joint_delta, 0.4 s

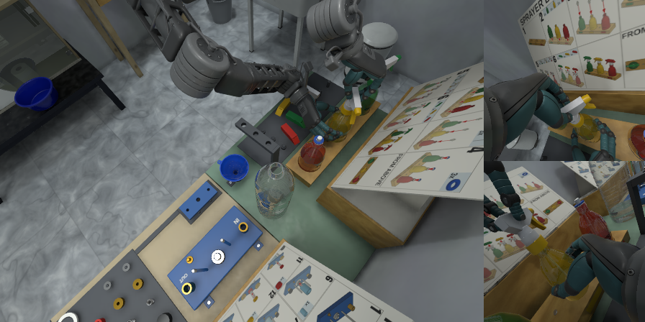R joints 77 19 -127 95 -3 -85 -154, 596 -60 82, 81 46 -36, 50 -87 0, 63, tips 16 7 124, 21 85 125, 4 86 125, -13 84 121. L joints 88 0 -94 72 52 -97 110, 603 -56 219, 4 0 -100, -79 -61 -3, 10, tips 16 -31 124, 24 -56 126, 6 -56 125, -10 -43 55. Torso joints 386. Base. Camera 692 -522 710, -34 24 -91, 73 68 -9

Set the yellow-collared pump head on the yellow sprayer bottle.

R500500500500500500500485t501526497i500488499m500493499r500496500 L503591495614475652302490t501478492i497514495m500509495r500500500 B500500500
